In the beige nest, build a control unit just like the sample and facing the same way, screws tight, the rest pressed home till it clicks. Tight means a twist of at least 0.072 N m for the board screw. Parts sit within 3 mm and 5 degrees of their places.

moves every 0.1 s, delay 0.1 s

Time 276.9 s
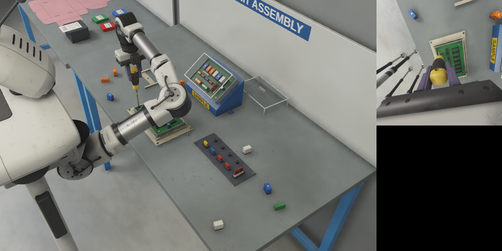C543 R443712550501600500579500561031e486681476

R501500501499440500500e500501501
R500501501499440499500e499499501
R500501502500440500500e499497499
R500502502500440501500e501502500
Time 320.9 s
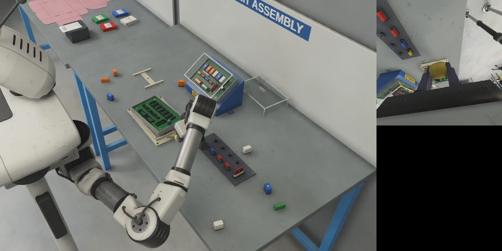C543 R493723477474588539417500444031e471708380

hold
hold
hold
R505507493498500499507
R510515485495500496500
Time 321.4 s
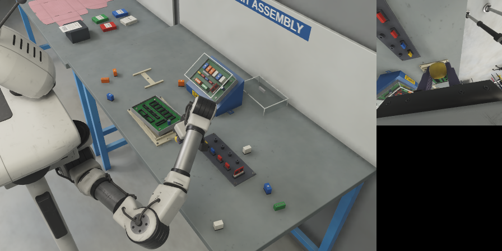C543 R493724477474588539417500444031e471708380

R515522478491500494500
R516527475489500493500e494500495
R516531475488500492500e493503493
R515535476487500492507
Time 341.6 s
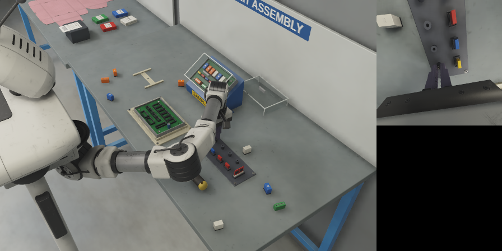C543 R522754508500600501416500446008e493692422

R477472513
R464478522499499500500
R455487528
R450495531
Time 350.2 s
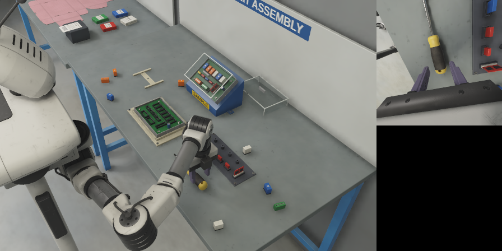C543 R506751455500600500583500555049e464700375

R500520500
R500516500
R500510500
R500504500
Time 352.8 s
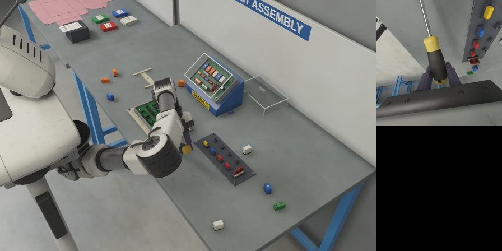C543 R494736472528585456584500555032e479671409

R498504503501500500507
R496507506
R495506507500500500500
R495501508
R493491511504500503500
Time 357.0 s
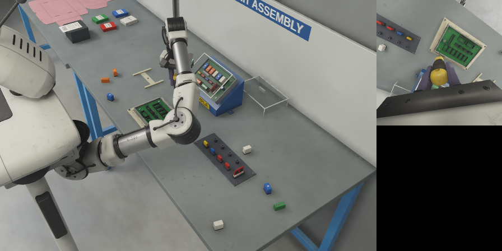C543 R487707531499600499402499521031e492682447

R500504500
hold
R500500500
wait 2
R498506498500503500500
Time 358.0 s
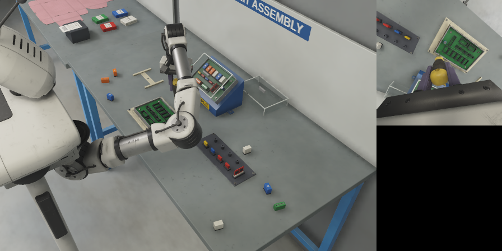C543 R486712530500600499402500521031e494685446

R500504500501541500500
R500504500501553499500
R500505500501558500500e492480491
R501505500500560500500
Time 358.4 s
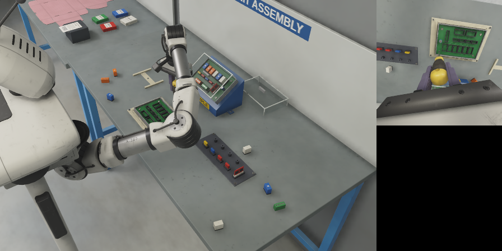C543 R485713530500600500426500567031e492682444

R500504499500560500500
R500504499500561500500e497493496
R500504499500561500500e500500498
R500504500500560500500e501502499
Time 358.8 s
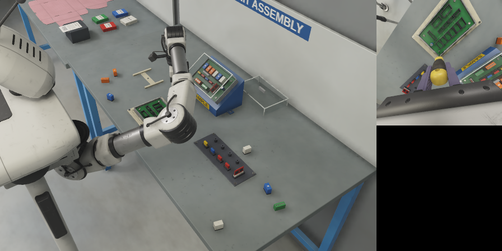C543 R485713530499600501507499600031e489674441

R500504500500560500500e501502499
R500504500500561501500e499499499
R500504500500561501500e501502499
R499504500500560501500e500501499
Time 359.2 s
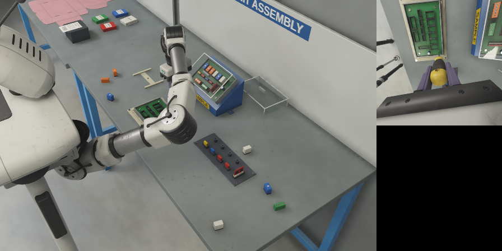C543 R485713530500600502582499557031e489674441

R499504500500560501500e501502500
R499504500500561501500e501503500
R500504500500561501500e501501501
R500504500500560501500e502504501
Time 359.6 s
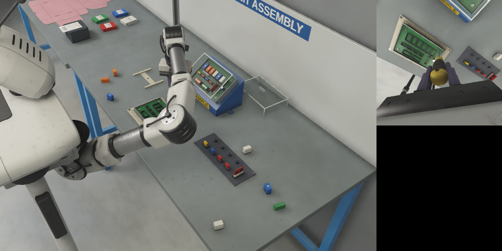C543 R485714530501600502596499471031e489674441

R499504500501560501500e501501501
R499504500501560501500e501503501
R500504501501561501500e501502502
R500504501500561501500e501502503
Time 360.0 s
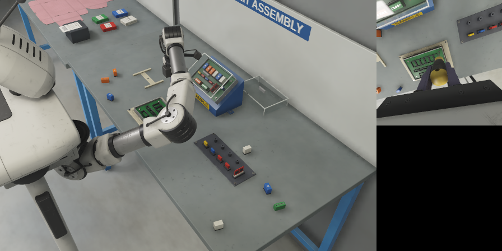C543 R485714530502600501537500407031e489674441

R500503501500552501500e502503502
R500498500500510501500
R500493500500466501500e507515505
R499493500500444501500e509521506
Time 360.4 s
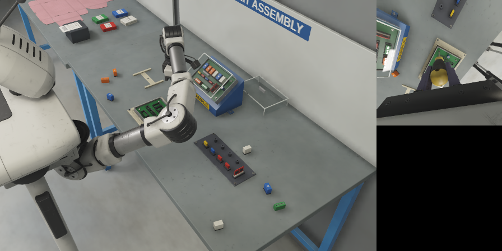C543 R485713530502600500479500402031e489675442

R499496500500440500500
R500499500500440500500e503507502
R500500500499440500500
R500500499499440499500e500499499
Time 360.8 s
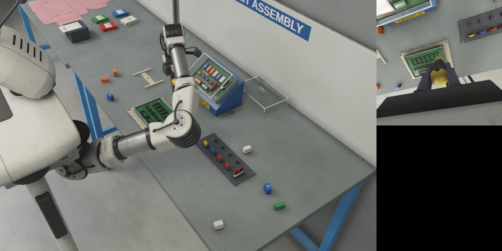C543 R485712530501600501560501420031e492682444

R500500500500440500500e500500499
R500499499500440500500e499498498
R501500500500440500500e501503500
R501500500499440500500e500499500
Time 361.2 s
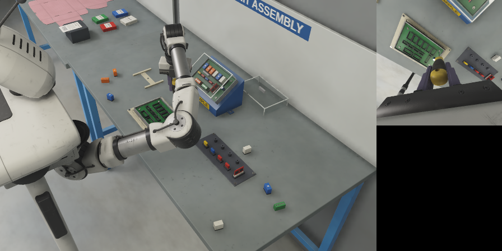C543 R485711530500600502600500497031e492682444

R500500500499440500500e500499500
R500500500499440500500e499498500
R500500500500440500500e500501501
R501500500500440500500e500500501
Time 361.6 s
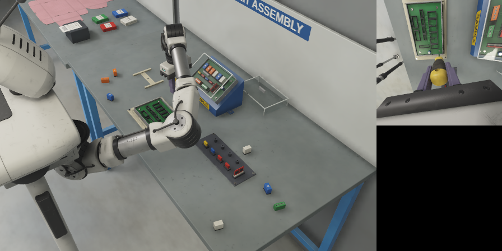C543 R485712530500600501565500576031e492682444

R500501500499440500500e501502502
R500502500499440500500e500500502
R500502501499439500500e499497500
R501502500500439500500e500499500
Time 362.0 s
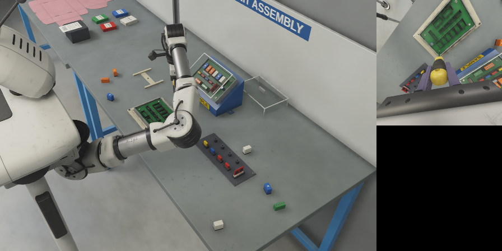C543 R485712530499600500481500598031e493682444

R500502500500440500500e500500500
R500505500499440500500e500501501
R500506501499444500500
R500504501500465500500
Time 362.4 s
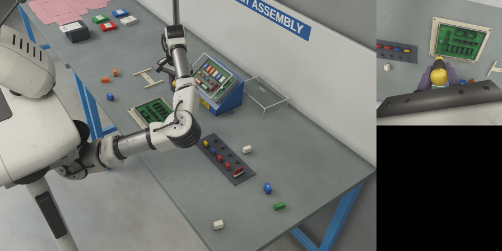C543 R485713530500600500411500546031e493682444

R500504500500487500500
hold
hold
R501503500500526500500
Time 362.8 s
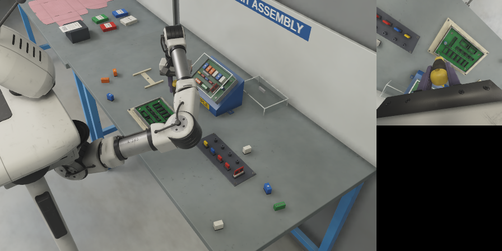C543 R485714530501600499401501516031e493684445

R501503500501551500500
R501503500501560500500
R501503500500561500500e492481492
R500503500500562500500
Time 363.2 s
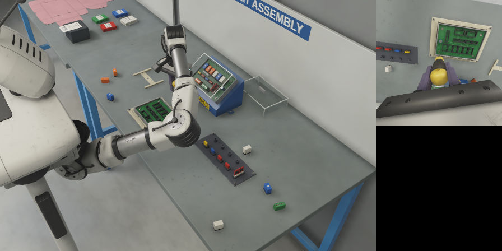C543 R485714530500600500426500567031e492680444

R500503499500562500500e495489494
R500503499500561500500e498496496
R500503499500561500500e500501498
R500503499500562500500e501502498
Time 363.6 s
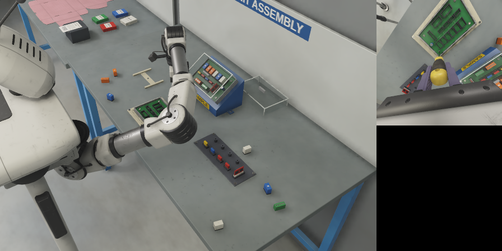C543 R485714530499600501506499600031e489674441

R500503499500562500500e500500498
R500503499500562501500e501502499
R500503499500562501500e499499499
R499503500500562501500e500501500
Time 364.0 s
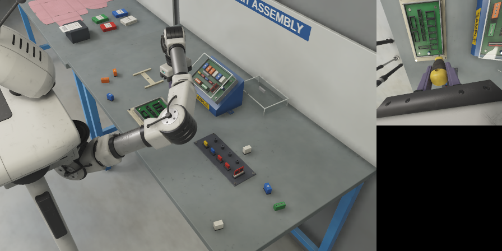C543 R485714530500600502582499558031e489675441

R499503500500561500500e500500501
R499503500500561501500e501501501
R500503500500562501500e502503501
R500503500500562501500e500500501
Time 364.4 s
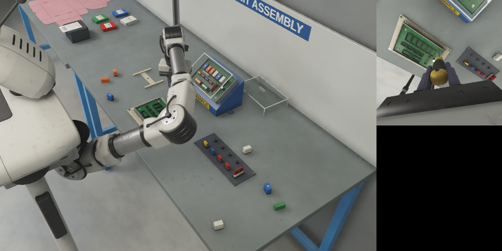C543 R485714530501600502596499472031e489674441

R500503500500562501500e501502502
R499503500500561501500e500500501
R499503500500561501500e501502502
R500503500501562501500e501502502
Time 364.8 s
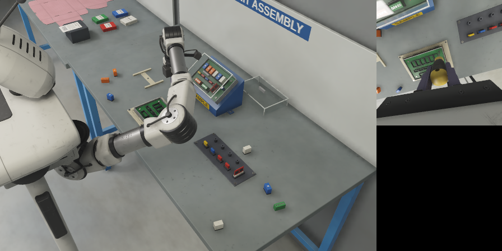C543 R485714530502600501538500408031e489674441

R500502501501554501500e502504502
R500497501500512501500
R499493501499467501500
R499493500500445501500e506513503
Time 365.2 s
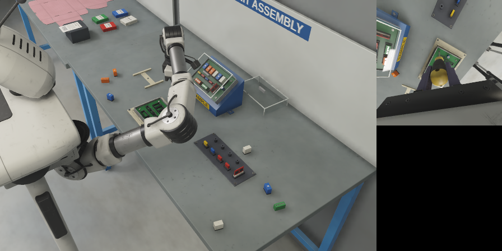C543 R485713531502600500479500402031e490675442

R500496499500440500500
R500499499500440500500
R500500500499440500500e502506501
R500500500499440500500e501502500
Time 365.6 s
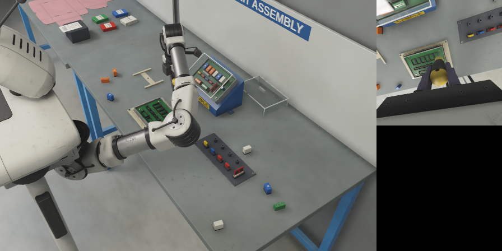C543 R485711530501600501560501420031e492682444

R500500499500440500500e500499498
R500500500500440500500e501502499
R501500499500440500500e499499499
R500500500499440500500e501503501
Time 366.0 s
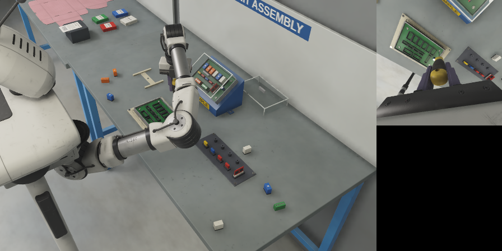C543 R485712530500600502600500497031e493682444

R500500500499440500500e500500500
R501500500500439500500e499497500
R501500500500439500500e499498499
R500500500499440500500e500500501
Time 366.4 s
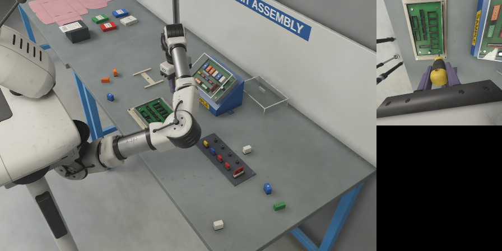C543 R485712530499600501565500576031e492682444

R500501500499440500500e500500502
R500502500499440500500e499497500
R500502500500440500500e500500501
R500502501500440500500e500500501
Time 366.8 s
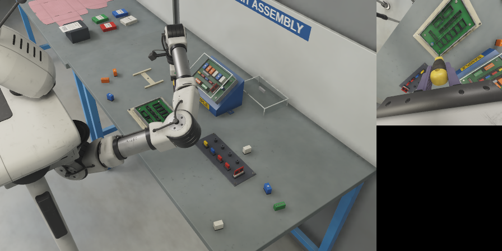C543 R486712530499600500481500598031e492682444

R500502501499440500500e501503502
R500504501499440500500
R500506500499443500500e502505501
R500505500500464500500e498494497
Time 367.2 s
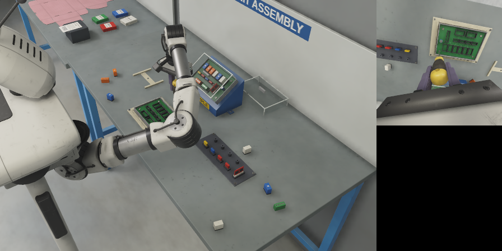C543 R485713530500600499411500546031e493684445

Re499497496
R500503500500498500500
hold
hold
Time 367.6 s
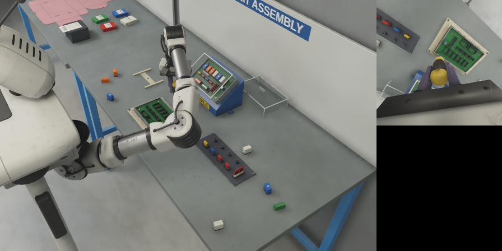C543 R485714530500600499401500516031e493683445

R501503500500526500500
R501503500500551500500
R501503500501561500500e492481492
R501503500501561500500
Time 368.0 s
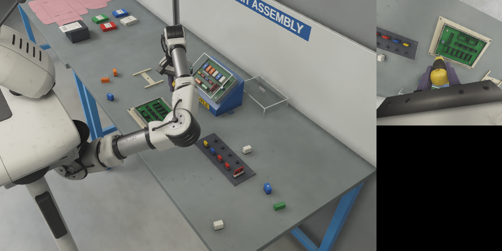C543 R485714530500600499413500549031e492680444

R501503499500561500500e494488495
R500503500500562500500e497494496
R500503499500562500500e500500498
R500503499500562500500e500500498
